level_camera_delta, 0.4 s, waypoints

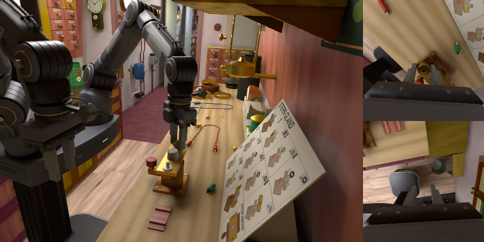R -237 298 430, -1 100 0, -30 0 -95, 33. L 4 342 656, -1 100 0, 56 0 -83, 35. Base. Camera 453, 2 38 92, 100 -4 0

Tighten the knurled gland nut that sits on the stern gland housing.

R500500500500500500500 L501499499500411500489 B500500500
